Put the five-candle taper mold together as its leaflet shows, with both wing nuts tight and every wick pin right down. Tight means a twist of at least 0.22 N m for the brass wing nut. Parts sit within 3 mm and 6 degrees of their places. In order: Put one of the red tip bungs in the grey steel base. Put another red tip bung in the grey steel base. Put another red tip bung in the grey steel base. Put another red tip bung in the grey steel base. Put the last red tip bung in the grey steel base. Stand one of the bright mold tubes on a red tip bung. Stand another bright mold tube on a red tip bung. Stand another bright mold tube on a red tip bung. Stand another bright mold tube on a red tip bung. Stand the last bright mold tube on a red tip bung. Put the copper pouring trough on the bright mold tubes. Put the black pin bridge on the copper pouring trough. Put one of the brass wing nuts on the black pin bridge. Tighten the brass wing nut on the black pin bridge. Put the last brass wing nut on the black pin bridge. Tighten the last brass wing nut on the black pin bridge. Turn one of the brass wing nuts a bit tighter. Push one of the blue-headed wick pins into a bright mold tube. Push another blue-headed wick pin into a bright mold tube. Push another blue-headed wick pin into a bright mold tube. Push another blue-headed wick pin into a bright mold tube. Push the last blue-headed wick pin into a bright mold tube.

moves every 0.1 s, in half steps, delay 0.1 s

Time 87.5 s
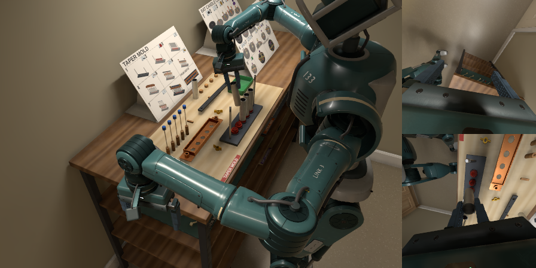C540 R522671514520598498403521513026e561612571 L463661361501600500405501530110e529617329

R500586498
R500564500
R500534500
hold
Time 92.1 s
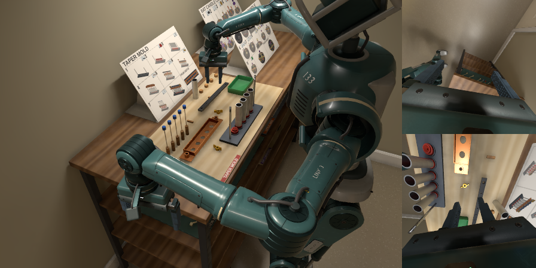C540 R500679547500600500401500513041e570618576 L463661361501600500405501530110e529618329

R432522587
R434526585
R444526573
R454522559
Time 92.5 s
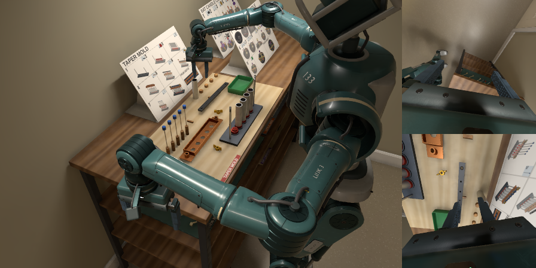C540 R486683566500600500401500513041e561620572 L463661361501600499405501530110e529618329

R472514535
hold
R498502500
R500500500500500500500
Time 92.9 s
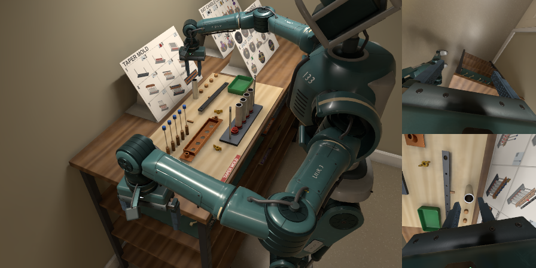C540 R479686574500600500401500513041e554623568 L463661361501600499405501530110e529618329

hold
hold
R500516498
R500532498
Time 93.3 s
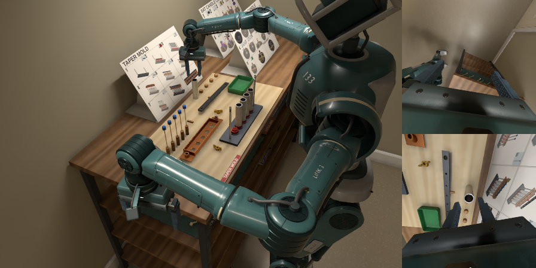C540 R479686574500600500401500513041e554623568 L463661361501600500405501530110e529618329

R500546500
R498552500
R498540500
R500524500
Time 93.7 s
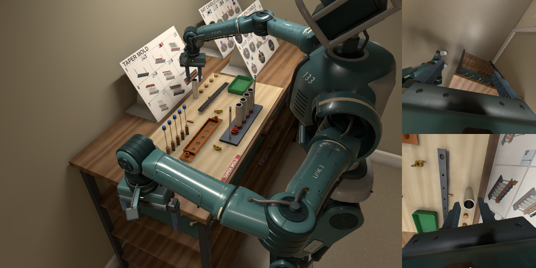C540 R479695574500600500401500513041e553627567 L463661361501600500405501530110e529618329

R502510500
R500504500
hold
R500500498500500500474
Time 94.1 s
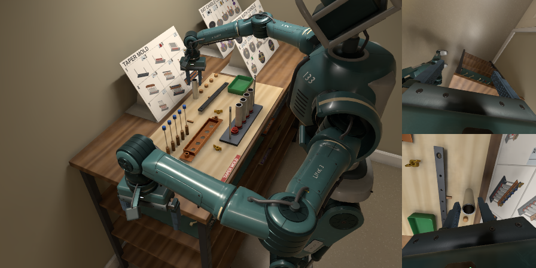C540 R479699574500600500401500513041e553628567 L463661361501600500405501530110e529618329

hold
hold
hold
hold
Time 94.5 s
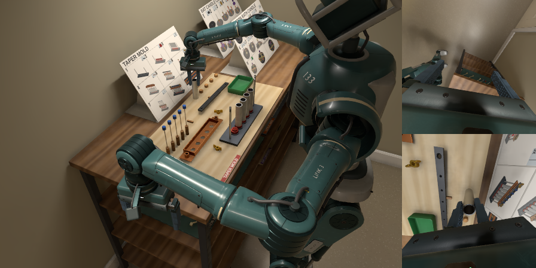C540 R479699574500600500401500513026e553628567 L463661361501600500405501530110e529618329

hold
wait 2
R498486500
R502470498
R511450480500500498500
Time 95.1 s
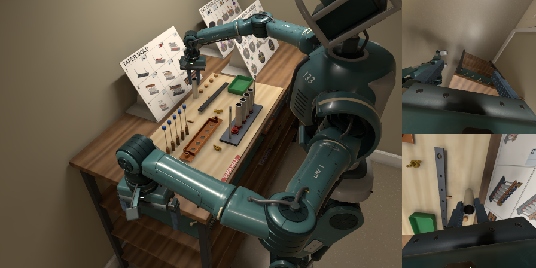C540 R479697574500600500401500513026e553628567 L463661361501600499405501530110e529618329

R523438457499500496500e523464514
R535440435499500494500e525460516
R544452419499500492500
R549458410499500492500
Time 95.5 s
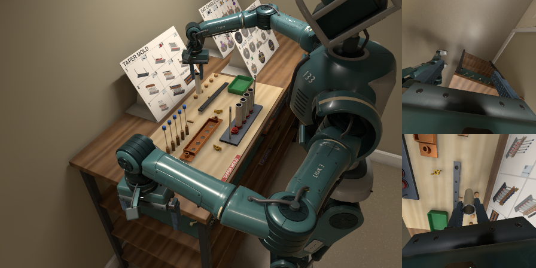C540 R486684561504600500401504513026e559620571 L463661361501600500405501530110e529617329

R549456408499500492500
R549456408498500490500
R549456408498500490500
R549456408498500490500
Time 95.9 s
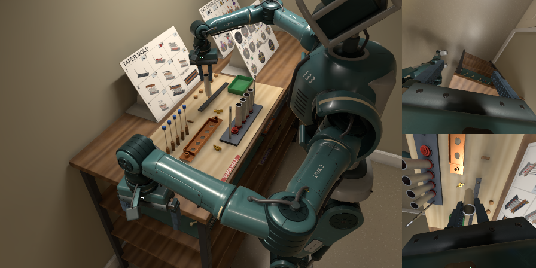C540 R496676544509600500401509513026e561616572 L463661361501600500405501530110e529617329

R549456408496500491500
R549456408496500491500
R548456406499500492500
R550458406499500492500e476474480
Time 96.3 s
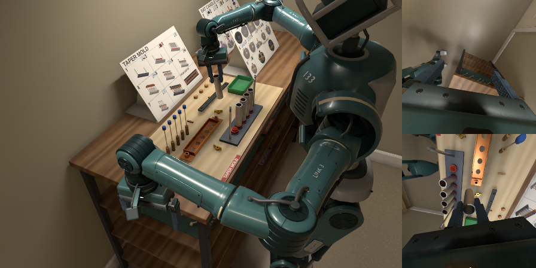C540 R508665522515599499402515513026e558611570 L463661361501600499405501530110e529617329

R549468408498500490500e473470476
R540510426e472492479
R527558446497500494500e475518486
R515592471
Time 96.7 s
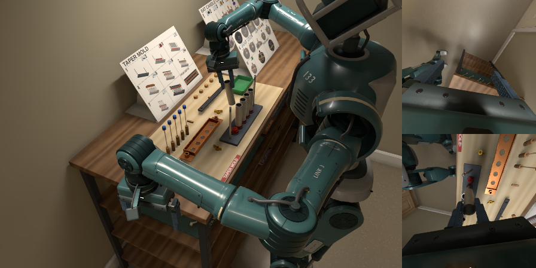C540 R517667506520598498403520513026e553610566 L463661361501600500405501530110e529617329

R504602489
R500590498
R500570500
R500538500
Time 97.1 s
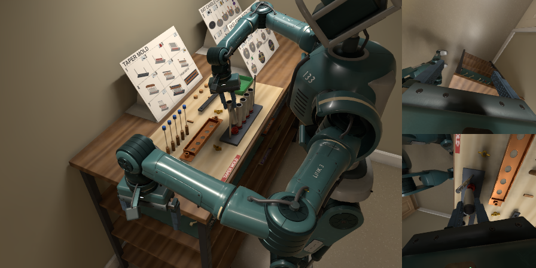C540 R517685504521598497403521512026e551617565 L463661361501600500405501530110e529617329

hold
hold
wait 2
R500508500
R500516500
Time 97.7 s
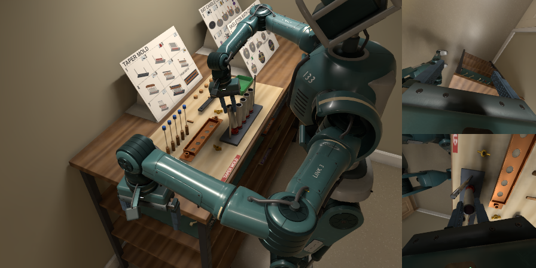C540 R517688504521598497403521512026e551619565 L463661361501600500405501530110e529617329

R500516500
R498508500
R500504500
R504502499
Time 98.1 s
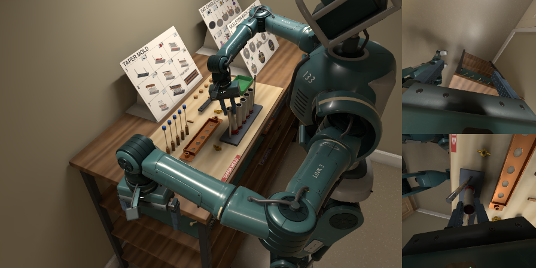C540 R517691504521598497403521512026e550621565 L463661361501600500405501530110e529617329

R508500499501500504500
R508500499501500506500
R510500500502500512500
R510500500503500516500
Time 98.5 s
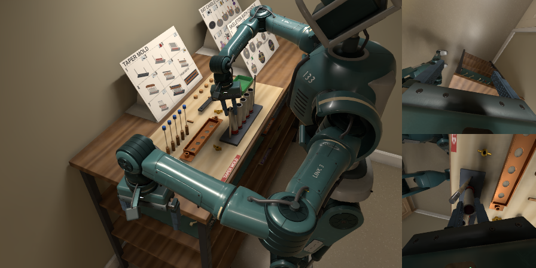C540 R518691504518598497402518512026e551621566 L463661361501600500405501530110e529617329

R512502498503500518500
R510504498503500518500
R508506499503500516500
R506508499502500510500
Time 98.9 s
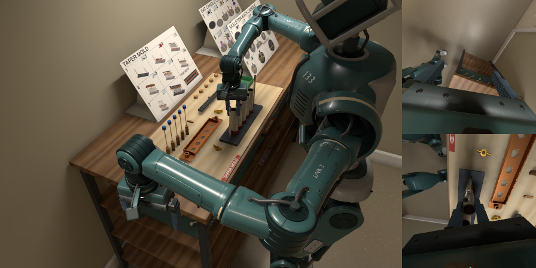C540 R521692504505600499401505513026e555621568 L463661361501600500405501530110e529617329

hold
R502502500500500502500
hold
hold
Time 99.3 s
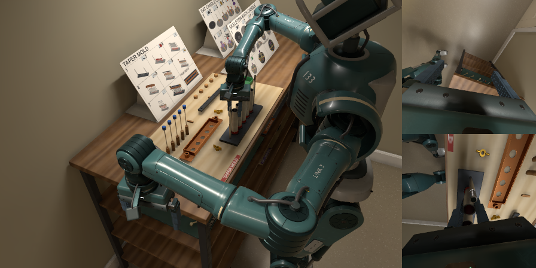C540 R522693504500600500401500513026e556621569 L463661361501600500405501530110e529617329

R500500500
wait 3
R500500500500500500515
R500500500500500500511
hold
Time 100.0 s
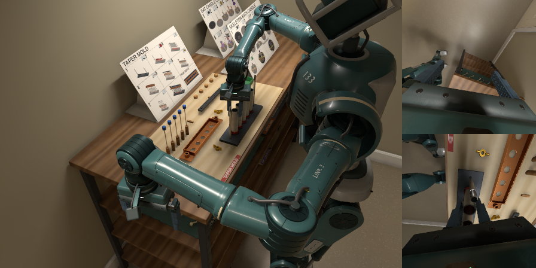C540 R522693504500600500401500513034e556621569 L463661361501600500405501530110e529617329

hold
R500498500
R500480500
R498456500
R483432497500504502500
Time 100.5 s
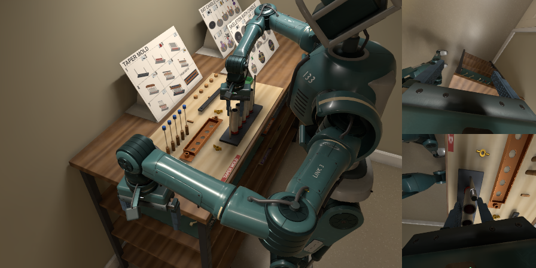C540 R522691504500600500401500513037e556620569 L463661361501600500405501530110e529617329

R462416494500512502531
R439422490500518502500
R425440489501522504500
R416482486503526504500e455484461
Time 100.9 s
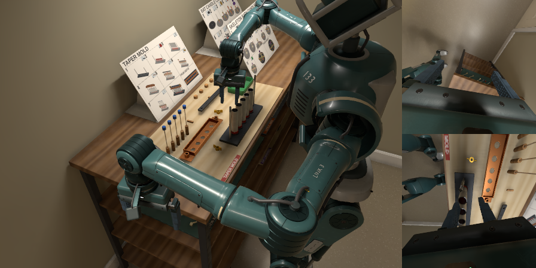C540 R514675503498600500402498520047e554613567 L463661361501600499405501530110e529617329

R412528487503526506500e450502458
R425566489501522506500
R444588494501518504500
R457600496501514504500
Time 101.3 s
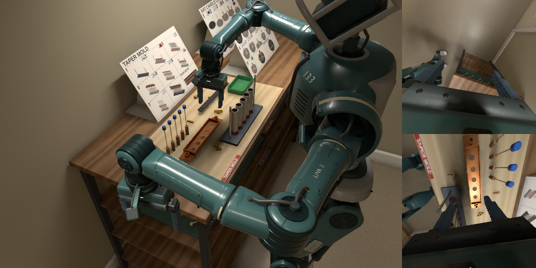C540 R496678500495600502408495538068e544614559 L463661361501600500405501530110e529617329

R464602494501512504500
R477592496
R492574499500502502500
R500546502
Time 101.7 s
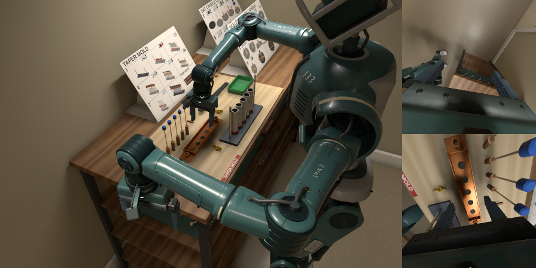C540 R488699499494600503411493546068e538624553 L463661361501600499405501530110e529617329

hold
hold
hold
R500514500
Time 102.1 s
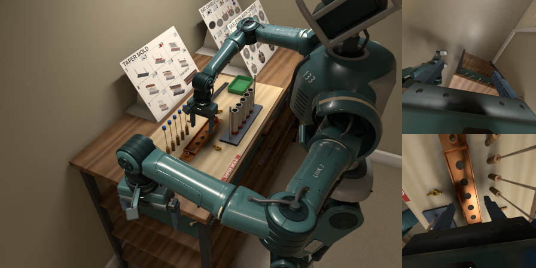C540 R488704499494600503411493546068e538627553 L463661361501600500405501530110e529617329

R500528500
R500540500
R500544500
R502536498
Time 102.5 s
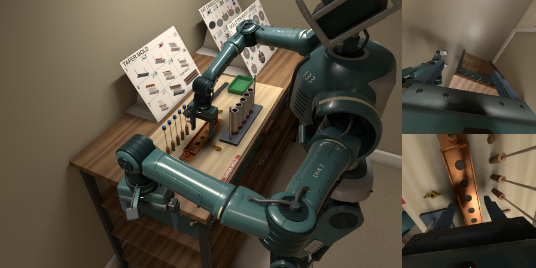C540 R488710499494600503411493546068e537630552 L463661361501600500405501530110e529617329

R500520500
R500510500
R500504500
hold
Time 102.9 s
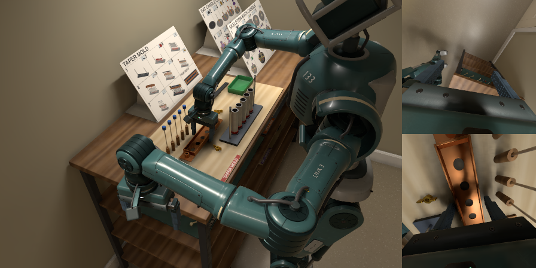C540 R489715499494600503411493546068e537633551 L463661361501600500405501530110e529617329

R500498500500500500472
hold
hold
hold
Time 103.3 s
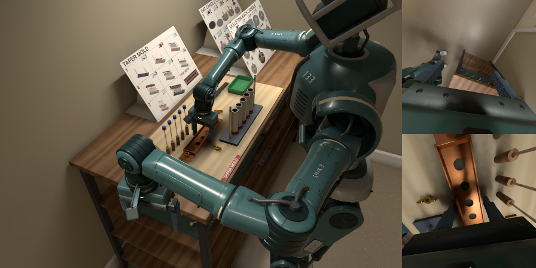C540 R488715499493600503411493546053e537633551 L463661361501600500405501530110e529617329

hold
R500500500
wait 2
R502488500
R504472501e503480508
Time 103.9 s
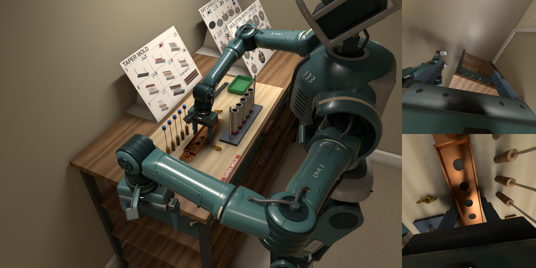C540 R488715499494600503411493546053e537633551 L463661361501600500405501530110e529617329

R514444508e509462517
R525422514
R534404518
R538398520
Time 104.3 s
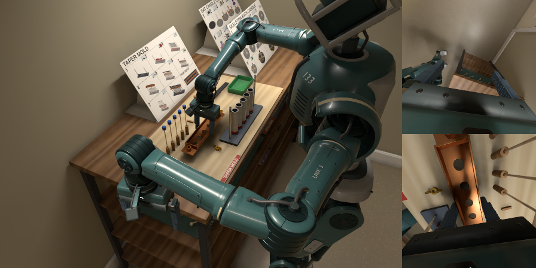C540 R492705500494600503411493546052e540626555 L463661361501600500405501530110e529618329

R540398521
R545402523
R552408527
R561414532
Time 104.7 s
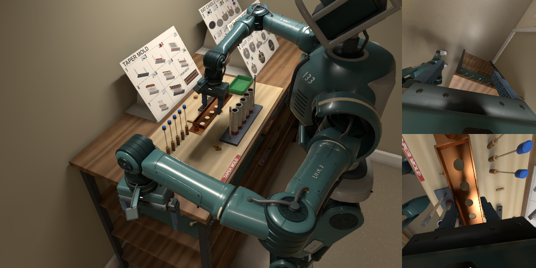C540 R500684505494600503411493546052e548616563 L463661361501600500405501530110e529618329

R567422535e566468539
R572434538e572474538
R581464543e582492540
R585494544e588512539
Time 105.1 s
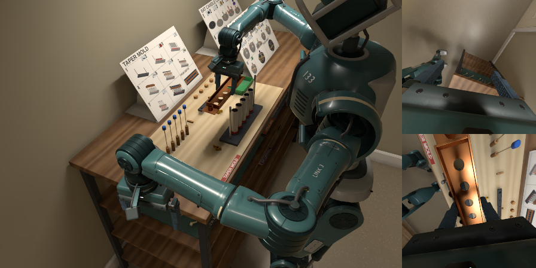C540 R514668513494600503411493546052e563610572 L463661361501600500405501530110e529617329

R572514538e577522531
R554520529e561520522
R529514515
hold
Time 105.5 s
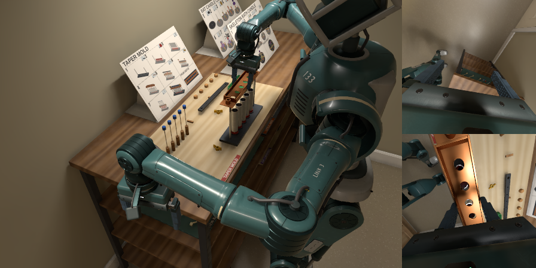C540 R530670521494600503411493546052e579614579 L463660361501600500405501530110e529617329

R500496500
hold
hold
R500498500498500498500
R500500500495500497500
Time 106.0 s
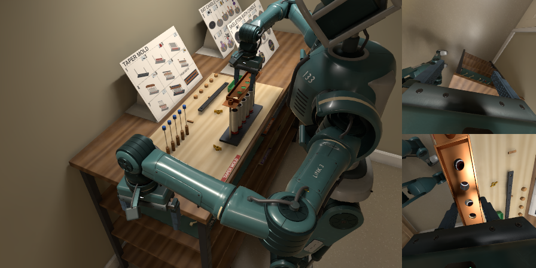C540 R531671521494600503411493546052e581614579 L463661361501600499405501530110e529617329

R500504500493500497500
R500506498493500497500
R500508498
R500508500
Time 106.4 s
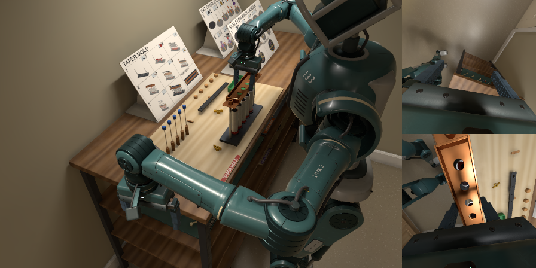C540 R531672521496600499411497546052e582615580 L463661361501600499405501530110e529617329

R500508500
R502506500
R500506500
R500508500
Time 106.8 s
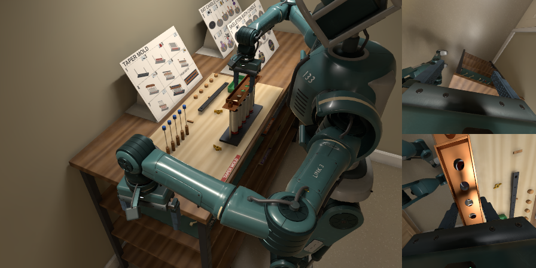C540 R531675521497600499411498546052e581616580 L463661361501600499405501530110e529617329

R500508500
R502506500
R500502500
hold
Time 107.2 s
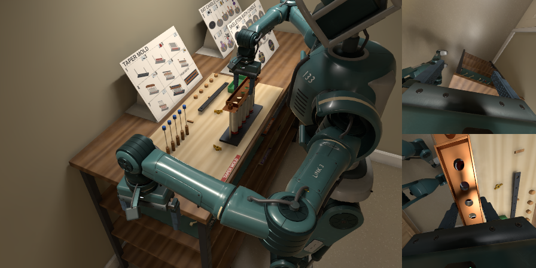C540 R531677521497600498411498546052e581617580 L463661361501600499405501530110e529617329

hold
R502498500
R502510500
R500522500
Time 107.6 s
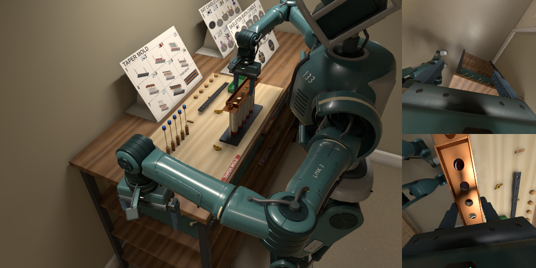C540 R531678521496600499411497546052e581617580 L463661361501600500405501530110e529617329

R500516498
hold
hold
hold
R500504500
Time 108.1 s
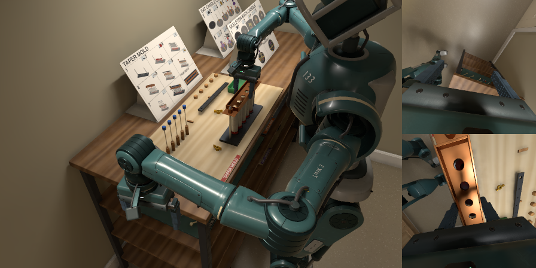C540 R531681521497600499411498546052e581618580 L463661361501600499405501530110e529617329

R500512500
R500516500
R500518500500500500515
R500510500500500500512
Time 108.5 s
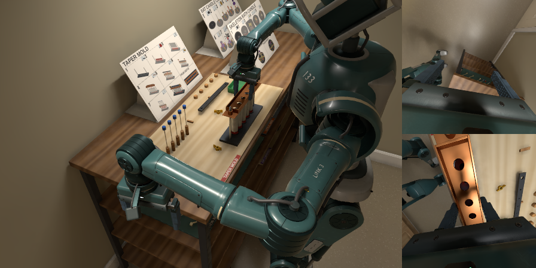C540 R531684521497600498411498546052e581619580 L463661361501600499405501530110e529617329

hold
hold
R502496500
R500474500
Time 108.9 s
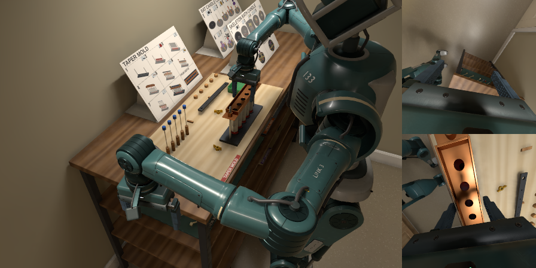C540 R531685521496600499411498546064e580620580 L463661361501600500405501530110e529617329

R497454507
R484452535
R469464566498500498467
R460484584
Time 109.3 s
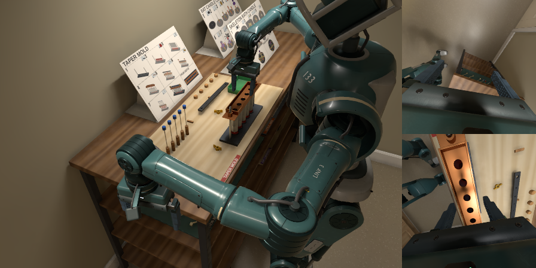C540 R529677524496600499411497546064e583618580 L463661361501600500405501530110e529617329

R459504591e521500502
R459522591500500500500
R459534587
R460546582498502500500
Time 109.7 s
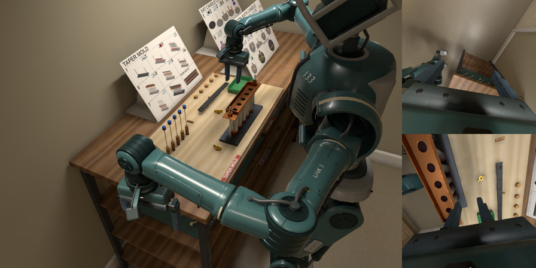C540 R520677543497600497411499546032e588619581 L463661361501600500405501530110e529617329

R461552580
R465560577500500500500
R466566571
R467570567500500500500
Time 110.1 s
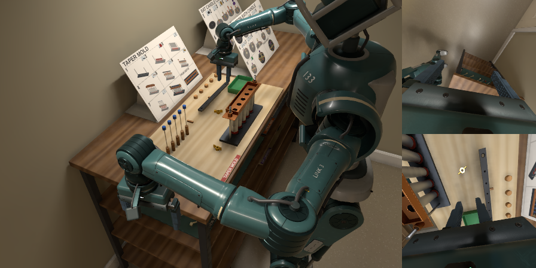C540 R512688561498600496412500547031e586622581 L463661361501600500405501530110e529617329

R468572562
R475564551
R482550538
R489528520
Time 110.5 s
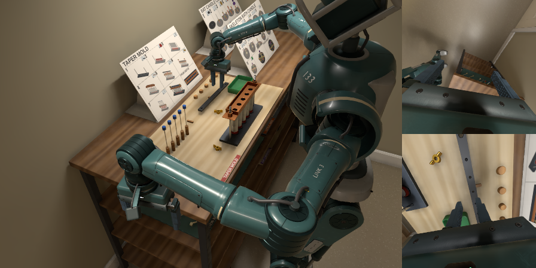C540 R505703574498600495412501547031e579626579 L463661361501600499405501530110e529617329

hold
hold
hold
R500520500e496500499
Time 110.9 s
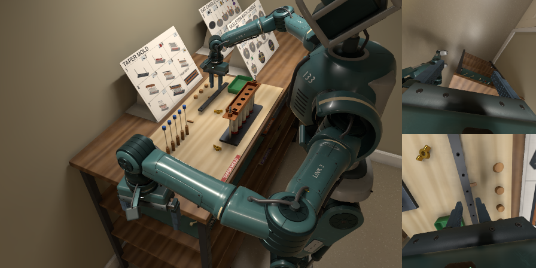C540 R504706577498600496412500547031e577627579 L463661361501600500405501530110e529617329

R500542498e489508496
R498544498e485512495
R500534500
R500518500
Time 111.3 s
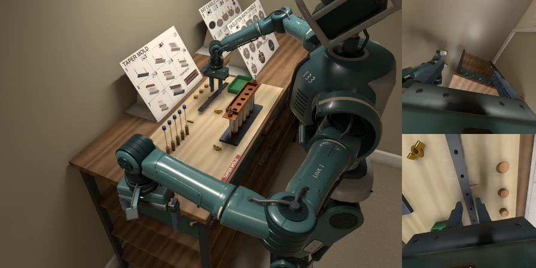C540 R504713577498600496412500547031e575629578 L463661361501600500405501530110e529617329

hold
hold
R500500500498500500478
hold
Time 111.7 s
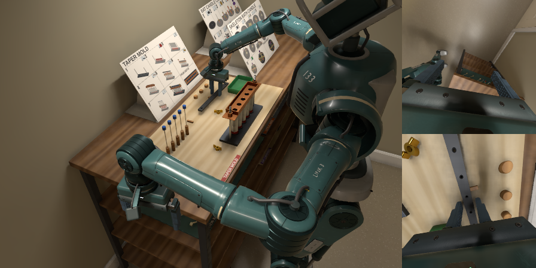C540 R504715577498600495411500547031e574629578 L463661361501600500405501530110e529617329

hold
hold
hold
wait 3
R500486500
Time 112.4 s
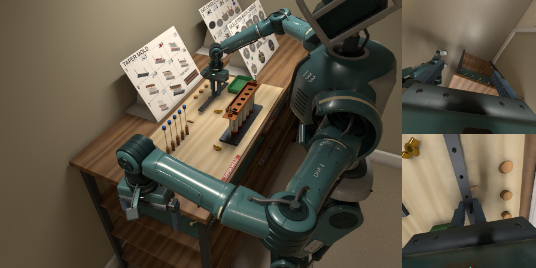C540 R504716577498600495412501547019e574630578 L463661361501600500405501530110e529617329

R502468498
R511446480
R523432457
R532426441502500500500
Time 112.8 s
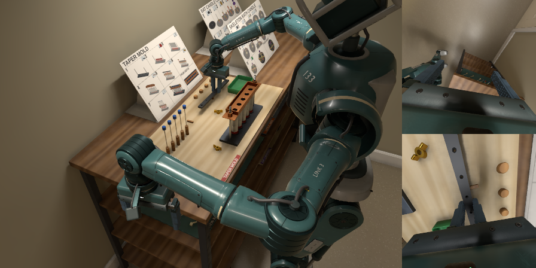C540 R506707574497600495412500547019e579626580 L463661361501600499405501530110e529617329

R537426434502500498500
R540428430
R542430428502500498500
R543432423
